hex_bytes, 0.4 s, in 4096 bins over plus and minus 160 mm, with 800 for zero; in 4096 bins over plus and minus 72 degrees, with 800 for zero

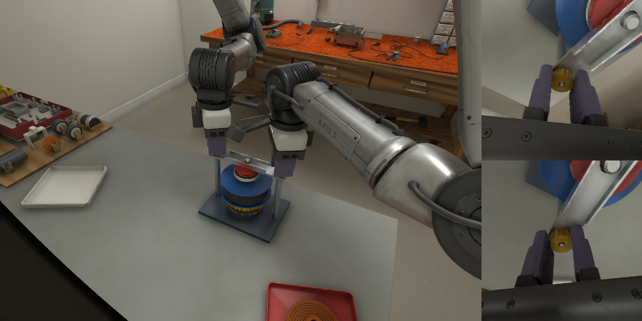R -47 361 528, 0 100 1, 18 1 -98, 23. L 93 361 457, 0 100 0, -8 0 100, 23. Base. Camera 531, 1 61 79, 100 -2 0

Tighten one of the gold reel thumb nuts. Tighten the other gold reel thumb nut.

7FC8008048017FB80277D8008008007FF7FC80C786800800800
